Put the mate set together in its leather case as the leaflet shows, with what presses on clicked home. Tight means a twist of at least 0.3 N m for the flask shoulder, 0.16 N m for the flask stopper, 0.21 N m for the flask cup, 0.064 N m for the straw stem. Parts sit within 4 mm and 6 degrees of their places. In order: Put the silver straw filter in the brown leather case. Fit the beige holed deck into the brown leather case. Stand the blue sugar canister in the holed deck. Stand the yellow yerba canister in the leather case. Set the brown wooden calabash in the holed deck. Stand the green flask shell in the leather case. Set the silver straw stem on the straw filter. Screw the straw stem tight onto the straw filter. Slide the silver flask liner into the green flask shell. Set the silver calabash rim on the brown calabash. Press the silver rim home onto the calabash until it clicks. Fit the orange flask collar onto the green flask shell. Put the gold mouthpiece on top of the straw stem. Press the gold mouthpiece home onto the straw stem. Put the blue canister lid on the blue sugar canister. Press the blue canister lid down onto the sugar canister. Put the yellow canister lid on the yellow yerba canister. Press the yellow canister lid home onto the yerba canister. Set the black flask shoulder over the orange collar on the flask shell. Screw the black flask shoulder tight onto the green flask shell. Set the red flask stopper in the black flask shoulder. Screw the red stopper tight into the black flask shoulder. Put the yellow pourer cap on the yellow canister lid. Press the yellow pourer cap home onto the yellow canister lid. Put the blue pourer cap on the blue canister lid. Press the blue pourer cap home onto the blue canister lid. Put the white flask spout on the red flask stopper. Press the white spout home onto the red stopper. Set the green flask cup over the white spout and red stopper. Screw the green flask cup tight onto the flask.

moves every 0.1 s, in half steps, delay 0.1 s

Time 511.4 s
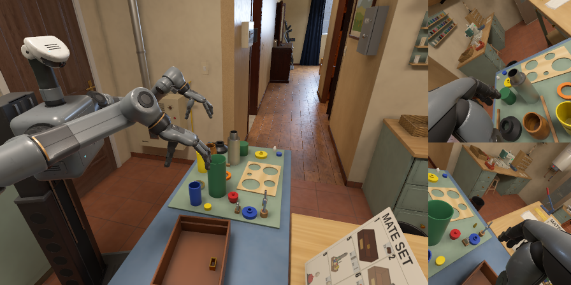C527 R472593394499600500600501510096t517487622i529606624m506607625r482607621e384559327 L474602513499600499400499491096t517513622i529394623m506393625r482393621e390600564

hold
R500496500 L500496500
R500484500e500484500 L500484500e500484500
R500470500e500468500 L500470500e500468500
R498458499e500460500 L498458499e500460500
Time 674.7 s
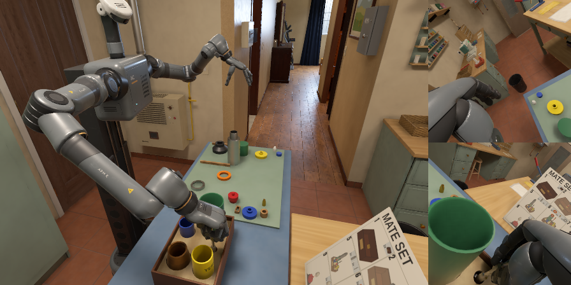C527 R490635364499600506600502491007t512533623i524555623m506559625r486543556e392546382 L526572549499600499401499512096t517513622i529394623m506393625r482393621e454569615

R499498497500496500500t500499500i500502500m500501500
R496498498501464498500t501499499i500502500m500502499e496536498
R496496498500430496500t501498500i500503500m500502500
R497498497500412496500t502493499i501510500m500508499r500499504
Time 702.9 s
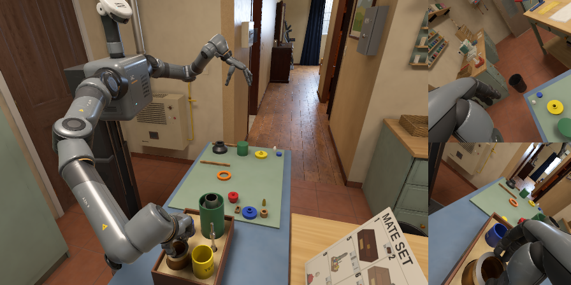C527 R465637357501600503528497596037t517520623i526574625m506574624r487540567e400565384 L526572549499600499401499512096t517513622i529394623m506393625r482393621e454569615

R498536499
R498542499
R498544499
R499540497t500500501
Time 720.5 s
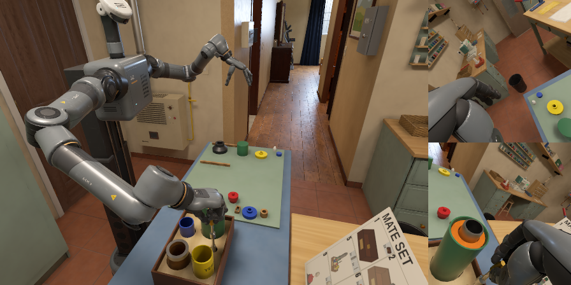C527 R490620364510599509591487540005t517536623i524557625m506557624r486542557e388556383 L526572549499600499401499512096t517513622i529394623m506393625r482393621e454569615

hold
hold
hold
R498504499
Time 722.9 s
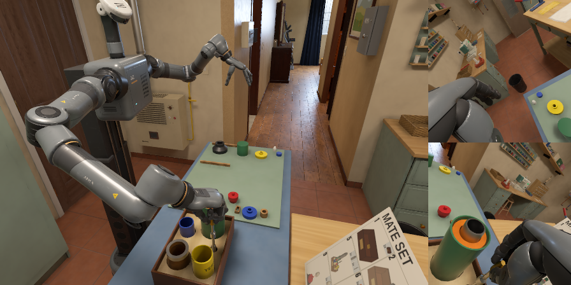C527 R490621365510599508591488540004t517536623i524557625m506557624r486543556e388556383 L525572549499600499401499512096t517513622i529394623m506393625r482393621e454569615

R498520499
R499520497
R498524499
R498524499
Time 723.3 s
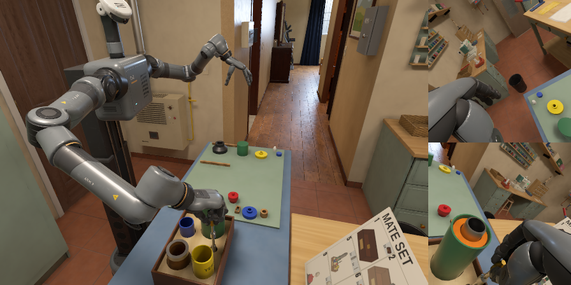C527 R490622365510599508591487540004t517537623i524557624m506557624r486543556e388557383 L525572549499600499401500512096t517513622i529394623m506393625r482393621e454569615

hold
hold
R496512498t504524490i499485494m500489495e495510502
R496502498t503522491i499487495m500490496e496502500
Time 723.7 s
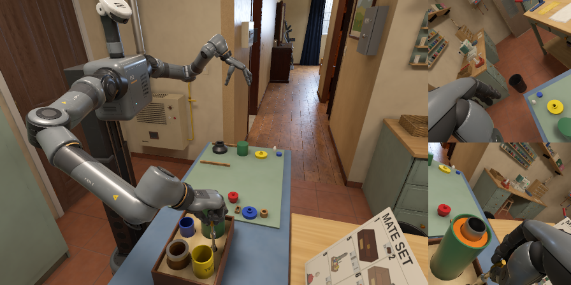C527 R490622365510599507591488540004t517537623i524557624m506557624r486543556e388557383 L525572549499600499401499512096t517513622i529394623m506393625r482393621e454569615

R499500497t501508498i500495499m500496499
Rt500499500i500501500m500501500
R497500501t500499500i500501500
R497500501t500498499i500502499m500502499
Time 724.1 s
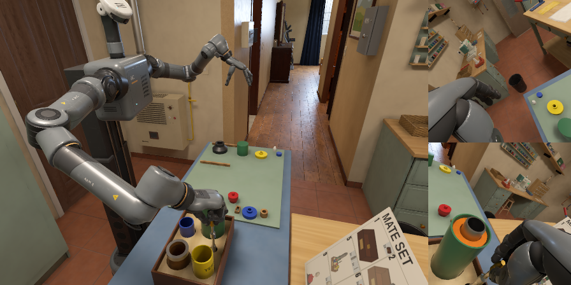C527 R490622365509599508591488540007t517535623i525559625m506558624r486543556e387557383 L526572549499600499401499512096t517513622i529394623m506393625r482393621e454569615

R500500500t500498500i500502500m500502500
Rt500494500i501506500m500506500r500499502
Rt500493500i501507500m500508500r500499505
Rt500495500i500505500m500506500r500499505
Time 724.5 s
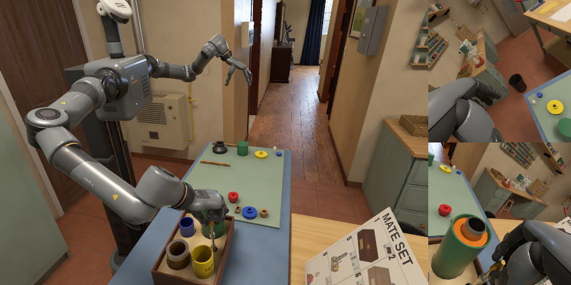C527 R490622365509599508591488540018t517530623i525565625m506564624r487542559e388557383 L526572549499600499401499512096t517513622i529394623m506393625r482393621e454569615

Ri500502500r500499505
Rt500499501m500500501r500499505
Rr500499504
Rr500499503
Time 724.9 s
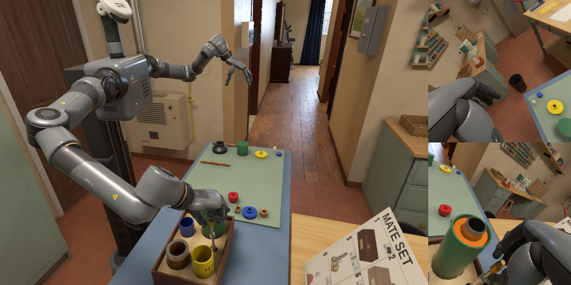C527 R490622365509599508591488540023t517527624i525567625m506567625r487541565e387557383 L526572549499600499401499512096t517513622i529394623m506393625r482393621e454569615

hold
R500498500
R499492502499500497500
R500488504497500497500t500504500i500498500m500497500
R500488504497500497500t500506500i500495500m500495500
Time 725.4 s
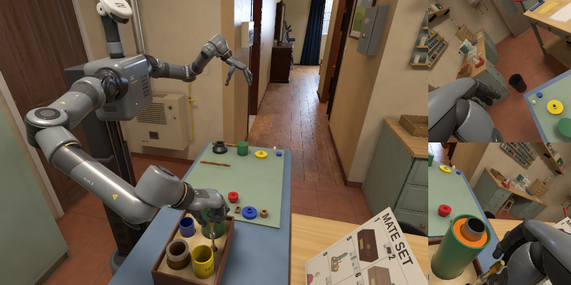C527 R490620365511599507591487540023t517527624i525567625m506566625r487540567e387556383 L526572549499600499401499512096t517513622i529394623m506393625r482393621e454569615

R499490502499500497500t500506500m500494500
Rt500505500i500495500m500494500
Rt500505500i500495500m500494500
Rt500505500i500495500m500494500
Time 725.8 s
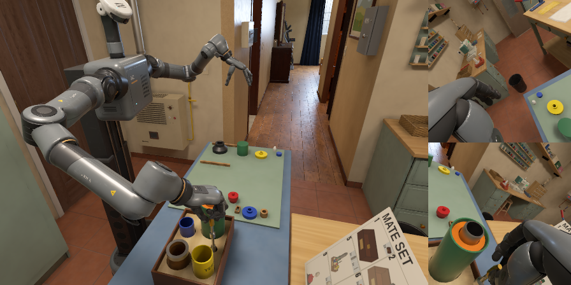C527 R490619365512599506591487540011t517533624i525562625m506560625r487540567e386555383 L526572549499600499401499512096t517513622i529394623m506393625r482393621e454569615

Rt500501500i500495500m500494500
Ri500495500m500499499
R500504500i499495500
R501510498t501510497i500497498m500494497
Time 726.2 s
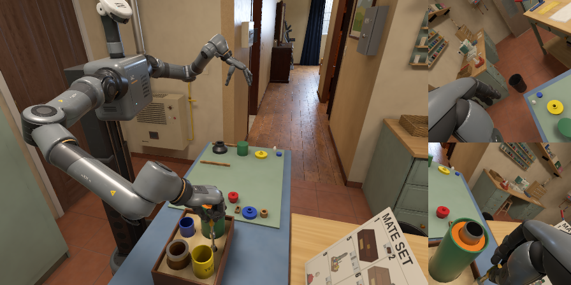C527 R490619365512599506591487540005t517534624i524555625m506556625r487540567e386555383 L526572549499600499401499512096t517513622i529394623m506393625r482393621e454569615

R499518497t502523492i499492496m500488495r500500497
R499530497t504533485i499487493m500483492
R498540499500500500500t505536482i499484492m500481490r500500497
R496548498r500500497
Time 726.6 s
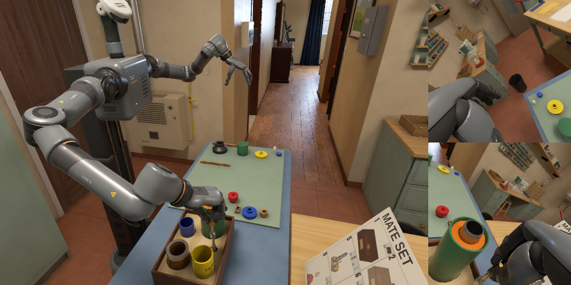C527 R490620365513599506591485540001t517538623i524555624m506556625r487540564e386557383 L525572550499600499401500512096t517513622i529394623m506393625r482393621e454569615

R499546497m500480489r500500497
R496548498r500500497
R495546498
R495534496r500501497
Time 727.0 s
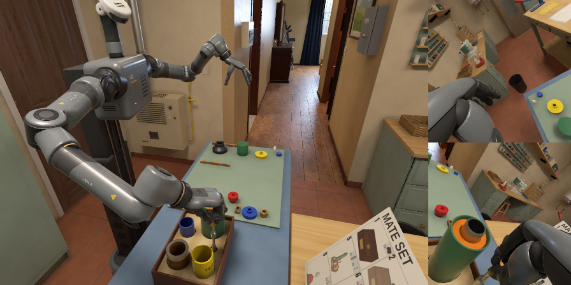C527 R490621365515599506590484540000t517539623i524555624m506557625r487540560e386558383 L525572550500600499401500512096t517513622i529394623m506393625r482393621e454569615

R495522496
R497520497
Rr500501498
R496520498
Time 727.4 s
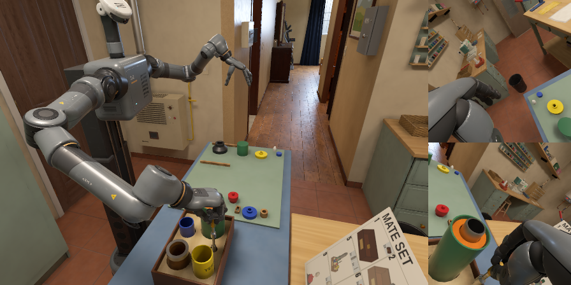C527 R490621365514599506590485540000t517539623i524555624m506557626r487541558e386557383 L525572549499600499401499512096t517513622i529394623m506393625r482393621e454569615

hold
hold
R496510498
R495502498
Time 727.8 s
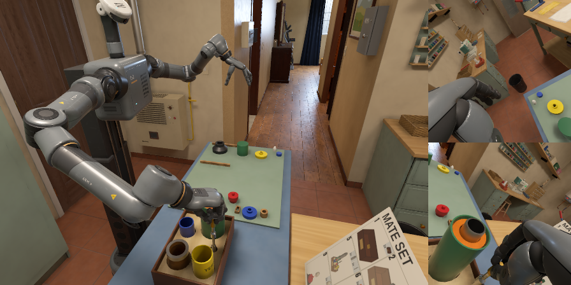C527 R490621365514599506591485540000t517539623i524555624m506557626r487542556e386557383 L525572550499600499401500512096t517513622i529394623m506393625r482393621e454569615

R496498498
R498498499t504525489i499487495m500484492r500501500
R499496502t501509497i500496499m500494498r500501500
R499496502t500499500i500501500m500501500r500499500
